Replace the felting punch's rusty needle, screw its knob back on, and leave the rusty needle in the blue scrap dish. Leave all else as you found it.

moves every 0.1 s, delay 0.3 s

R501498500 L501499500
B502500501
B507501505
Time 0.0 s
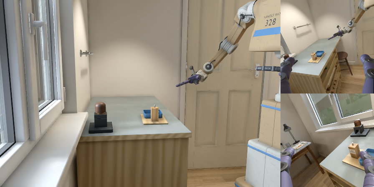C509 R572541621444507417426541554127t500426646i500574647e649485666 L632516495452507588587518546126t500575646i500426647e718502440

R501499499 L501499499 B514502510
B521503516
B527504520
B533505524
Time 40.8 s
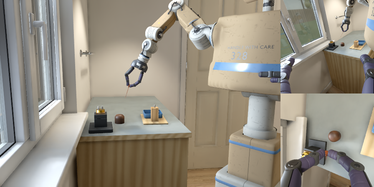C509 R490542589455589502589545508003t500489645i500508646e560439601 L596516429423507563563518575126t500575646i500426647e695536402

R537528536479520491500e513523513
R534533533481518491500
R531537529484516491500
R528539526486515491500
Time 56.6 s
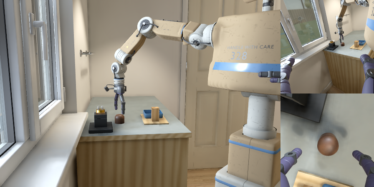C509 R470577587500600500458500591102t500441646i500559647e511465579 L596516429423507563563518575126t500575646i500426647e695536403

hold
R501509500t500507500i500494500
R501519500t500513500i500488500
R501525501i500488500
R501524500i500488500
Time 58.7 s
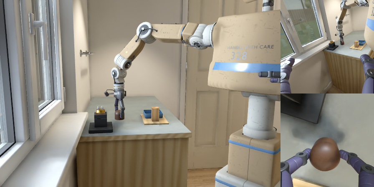C509 R470580586500600500457500590049t500463646i500529646e510468579 L596516429423507563563518575126t500575646i500426647e695536403

R486454479500482500500
R479462470500474500500e492476463
R475475463501468500500e485488453
R472485458501464499500e484500453
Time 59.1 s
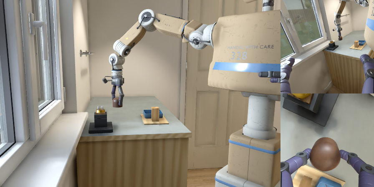C509 R465560580499600500441500581049t500463646i500529646e512453573 L596516429423507563563518575126t500575646i500426647e695536403

R471490457500463500500e485509460
R476496464499468500500e489513470
R483502473499476500500e491516478
R491507484499486500500
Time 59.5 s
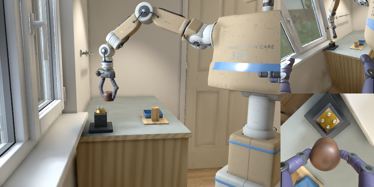C509 R453553564500600501410500543049t500463646i500529646e506451555 L595516429423507563563518575126t500575646i500426647e695536403

R497509494499494501500
R500508499
R501505500
R501502500
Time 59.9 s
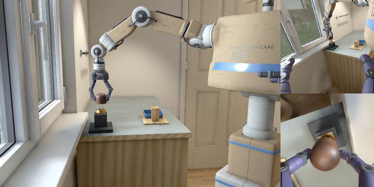C509 R448556556500600500402500520049t500463646i500529646e503457549 L595516429423507563563518575126t500575646i500426647e695536403

hold
hold
R502498500
hold
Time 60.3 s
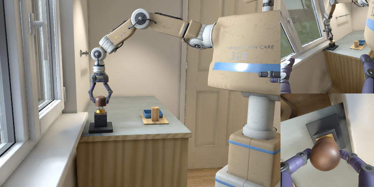C509 R448558556500600500402500520049t500463646i500529646e502458549 L596516429423507563563518575126t500575646i500426647e695536403

R501499500
R499500501
R500501501
R501501500
R501501500
R501502500
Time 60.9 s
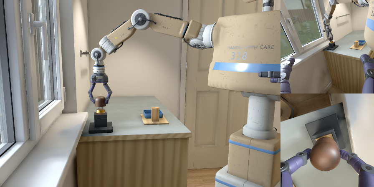C509 R447559556500600500402500520049t500463646i500529646e502459549 L595516429423507563563518575126t500575646i500426647e695536403

R502503500
R502504500
R502504500
R502503500
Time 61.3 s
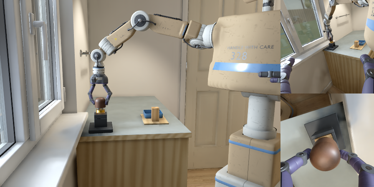C509 R447561556500600500402500520049t500463646i500529646e502461549 L595516429423507563563518575126t500575646i500426647e695536403

R501503500
R501504500
R502504500
R502503500
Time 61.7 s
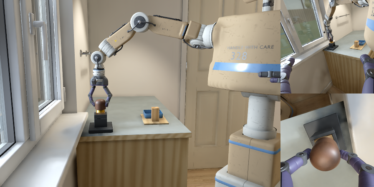C509 R447563556500600500402500520049t500463646i500529646e501462549 L596516429423507563563518575126t500575646i500426647e695536403

hold
hold
hold
hold
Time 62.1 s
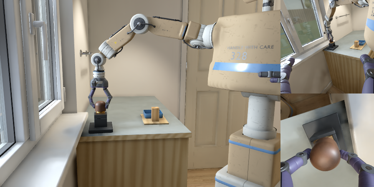C509 R447565556500600500402500520049t500463646i500529646e501464549 L596516429423507563563518575126t500575646i500426647e695536403

R501498500500508500500
R502498500500519500500
R502498501500535500500
R502498501500547500500
R502498501500553500500
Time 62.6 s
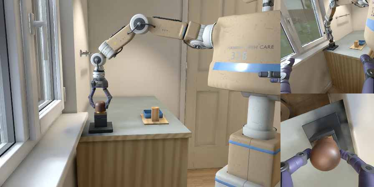C509 R447565556500600500405500533049t500463646i500529646e501464549 L596516429423507563563518575126t500575646i500426647e695536403

R503498501500553501500
R503498501500555501500
R503498501500555500500
R503498500500554500500
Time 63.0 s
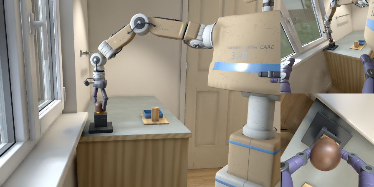C509 R448565557500600500450500587049t500463646i500529646e501464553 L596516429423507563563518575126t500575646i500426647e695536403

R503498500500555500500
R503498500500555500500
R503498500500554500500
R503498499500554500500
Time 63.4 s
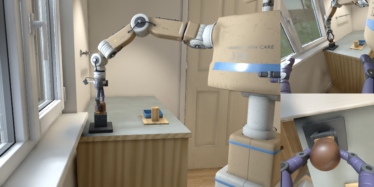C509 R448565557499600500528501596049t500463646i500529646e502465556 L596516429423507563563518575126t500575646i500426647e695536403

R503498499500555500500
R502498499500555500500
R502498499500555500500
R502498499500554500500
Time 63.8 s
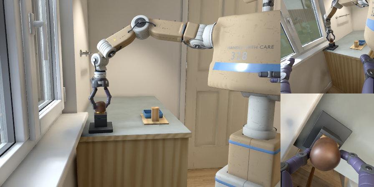C509 R449565556499600500588501548049t500463646i500529646e502467558 L595516429423507563563518575126t500575646i500426647e695536403

R502498499500555500500e499502497
R501498499500554500500e499498495
R501498498500554500500
R501498499500554500500e499501497
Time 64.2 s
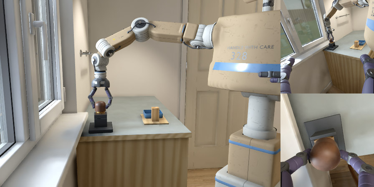C509 R449565556499600500596501471049t500463646i500529646e502469559 L595516429423507563563518575126t500575646i500426647e695536403

R501498499500555500500
R501498499500554500500e499499497
R500498500500555500500
R500498500500554500500e499499497
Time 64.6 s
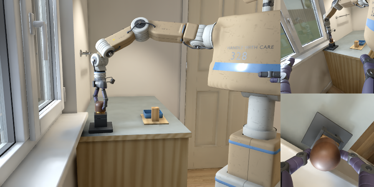C509 R449565555500600500547500412049t500463646i500529646e501469558 L595516429423507563563518575126t500575646i500426647e695536403

R500498500500556501500
R500498501500555500500e499500498
R500498501499556500500
R501498501500555500500e499501498
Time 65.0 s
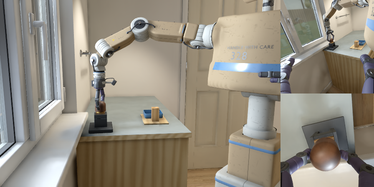C509 R448565555500600501470500404049t500463646i500529646e501469557 L596516429423507563563518575126t500575646i500426647e695536403

R501498501500554501500
R501498501500555500500
R501498502500556500500
R502498502500554500500
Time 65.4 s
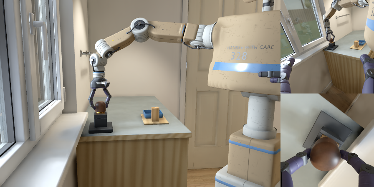C509 R447565555500600500411500454049t500463646i500529646e501470557 L595516429423507563563518575126t500575646i500426647e695536403

R502498501500551501500
R502498501500533501500
R502498500500512500500
R501498500500502500500
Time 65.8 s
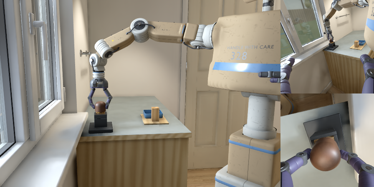C509 R447566556500600500405500531049t500464646i500529646e501470557 L595516429423507563563518575126t500575646i500426647e695536403

hold
hold
Rt500518496i500473492
R502498500500499501500t500506499i500491498
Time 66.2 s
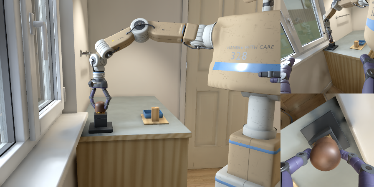C509 R447566556500600500409500541049t500463646i500529646e501470556 L596516429423507563563518575126t500575646i500426647e695536403

R503498500500497501500t500499500i500501500
R505498499500491500500t500497500i500503500
R505498499500474500500t500495500i500504500
R503498499500456500500t500494500i500509500
R502498500500448500500t500499501i500509500
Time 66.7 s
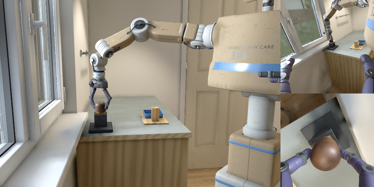C509 R448566556500600500406500535054t500462646i500532647e501469557 L595516429423507563563518575126t500575646i500426647e695536403

R502498500500446500500t500501500i500506500
R502498500500445500500i500502500e500492492
R501498500500446500500i500499500
R501497500500445500500
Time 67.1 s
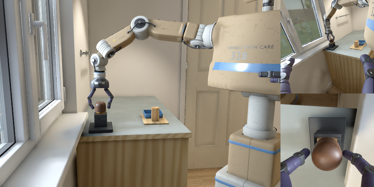C509 R448566556500600500406500467066t500459646i500540647e501467556 L596516429423507563563518575126t500575646i500426647e695536403

R502498501500446500500
R502498500500445500500
R502498500500446500500
R501498500500445501500
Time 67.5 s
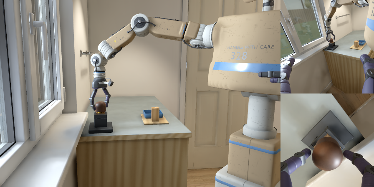C509 R448565556500600500458500409064t500459646i500540647e501464553 L595516429423507563563518575126t500575646i500426647e695536403

R501498500500446501500
R502498500500445500500
R502498500500445500500
R501498500500446500500
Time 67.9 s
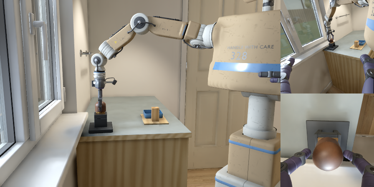C509 R448565556500600500534500406064t500459646i500540647e501463550 L595516429423507563563518575126t500575646i500426647e695536403

R502498500500446500500e499502497
R502498500500445500500
R501498500500446501500e500500501
R501498500500445501500
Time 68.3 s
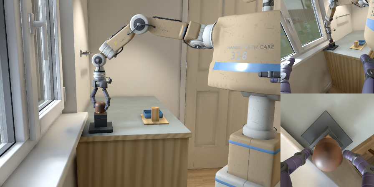C509 R448566556500600500591500459064t500459646i500540647e501464547 L595516429423507563563518575126t500575646i500426647e695536403

R502498500500445500500e500501500
R501498500500444500500
R501498500500445500500e500501501
R502498500500445500500
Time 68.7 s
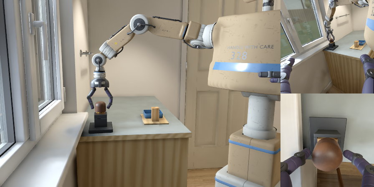C509 R448566556500600500593500536064t500459646i500540647e501464547 L596516429423507563563518575126t500575646i500426647e695536403

R502498500500446500500e500501500
R501498500500445501500e501499501
R502498500500446501500
R502498500500445500500e500501499
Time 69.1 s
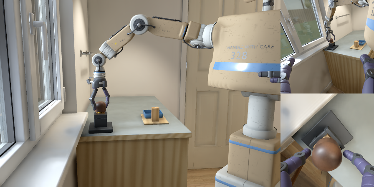C509 R448566556500600500539500592064t500459646i500540647e501464547 L596516429423507563563518575126t500575646i500426647e695536403

R502498500500445500500
R501498500500446500500e501500501
R501498500500445500500
R502498500500445500500
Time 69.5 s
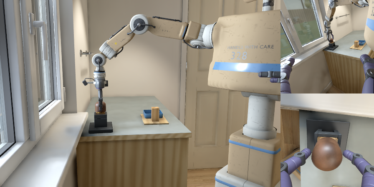C509 R448566556500600500463500593064t500459646i500540647e501464547 L596516429423507563563518575126t500575646i500426647e695536403

R502498500500449500500
R502498500500467500500
R501498500500487500500
hold
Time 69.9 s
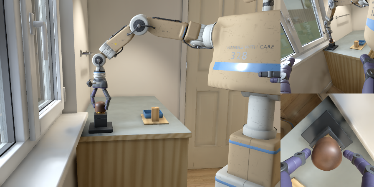C509 R448566556500600500409500541064t500459646i500540647e500465546 L596516429423507563563518575126t500575646i500426647e695536403

hold
R502498500t500506500i500494500
Rt500512500i500488500
R502498500500501501500t500502500i500497500
Rt500509498i500486497
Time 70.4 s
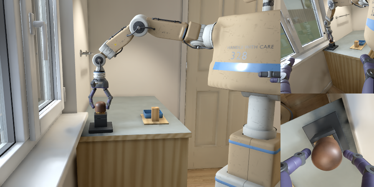C509 R448566556500600500405500530064t500459646i500540647e500465545 L596516429423507563563518575126t500575646i500426647e695536403

R501498500500503500500t500517496i500475493
R501498500500508500500t500524493i500466488
R502498500500525500500i500468489
R502498500500543500500t500525493i500466488
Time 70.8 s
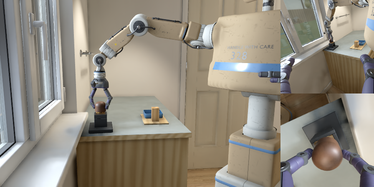C509 R448566556499600500405500531051t500466645i500533646e500465545 L596516429423507563563518575126t500575646i500426647e695536403

R502498500500553500500t500524493
R502498500500555500500
R501498500500555500500
R501498500500556500500
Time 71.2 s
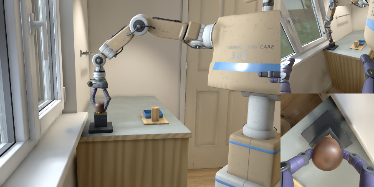C509 R448566556500600500427500568048t500467645i500532646e501464547 L595516429423507563563518575126t500575646i500426647e695536403

R501498500500555501500
R501498500500553501500
R501498500500555500500
R501498500500555500500
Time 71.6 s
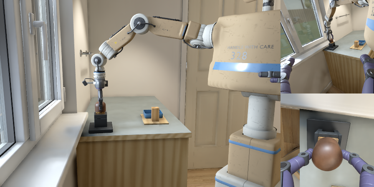C509 R448566556500600500498500600048t500467645i500532646e501464551 L596516429423507563563518575126t500575646i500426647e695536403

R502498500500554500500
R502498501500554500500
R502498501500554500500
R502498500500554500500e499511505
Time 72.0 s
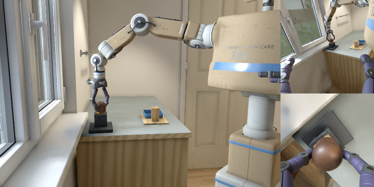C509 R448566556500600500570500571048t500468645i500532646e501465554 L595516429423507563563518575126t500575646i500426647e695536403

R501498500500553500500
R502498500500554500500
R502498500500556500500
R502498501500555500500e500502499
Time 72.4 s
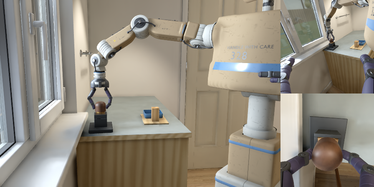C509 R448566556500600500600500501048t500468645i500532646e501468557 L595516429423507563563518575126t500575646i500426647e695536403

R502498501500555500500
R502498500500554500500e499501498
R502498500500554500500
R502498500500554500500
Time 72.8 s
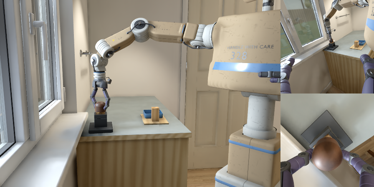C509 R448566556500600500570500429048t500468645i500532646e501470558 L595516429423507563563518575126t500575646i500426647e695537402

R502498500500554500500
R502498500500554500500
R502498500500555500500
R502498500500555500500
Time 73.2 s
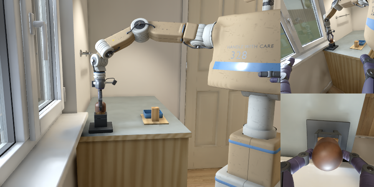C509 R448566556500600500499500400048t500468645i500532646e501470558 L595516429423507563563518575126t500575646i500426647e695536403

R502498500500556500500
R502498500500555500500
R502497500500555500500
R502497500500554501500
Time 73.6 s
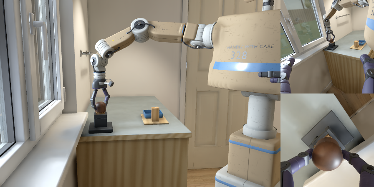C509 R448566556500600500428500430048t500468645i500532646e501470557 L595516429423507563563518575126t500575646i500426647e695536403

R502498500500555501500
R502498500500551500500
R502497500500532500500
R501497500500513500500
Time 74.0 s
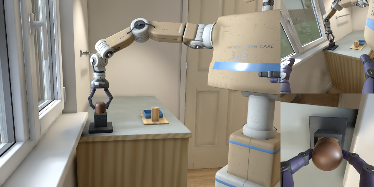C509 R448566556500600500400499503048t500468645i500532646e501470558 L595516429423507563563518575126t500575646i500426647e695536403

hold
hold
hold
hold
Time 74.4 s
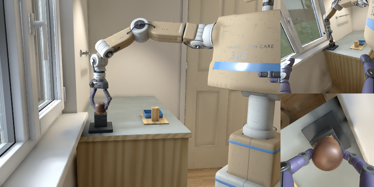C509 R448566556500600500409500541048t500468645i500532646e501470557 L595516429423507563563518575126t500575646i500426647e695536403

R502497500
hold
R502497500
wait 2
Rt500512498i500482496
Rt500499500i500499500
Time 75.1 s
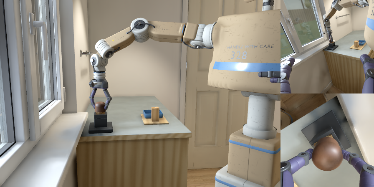C509 R448566556500600500409500541049t500467646i500532646e501470557 L595516429423507563563518575126t500575646i500426647e695536403

R502497500500497500500t500498500i500502500
R502497500500491500500t500496500i500504500
R501497499500474500500t500495500i500506500
R502498500500457500500t500494500i500506500
R502498500500447500500t500497500i500504500
R502498500500446500500
R501498500500445500500
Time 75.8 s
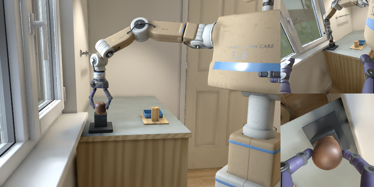C509 R448566556500600500401500516059t500462646i500537647e501468557 L596516429423507563563518575126t500575646i500426647e695536403

R501498500500445500500
R502498500500445500500
R502498500500446500500
R502498500500446500500
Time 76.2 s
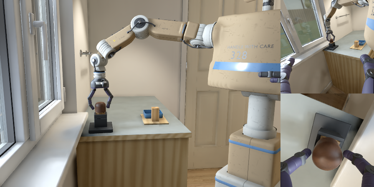C509 R448566556500600500420500441064t500460646i500540646e501466555 L596516429423507563563518575126t500575646i500426647e695536403

R502498500500447500500
R502498500500446500500
R501498500500445500500e499500490
R501498501500446500500
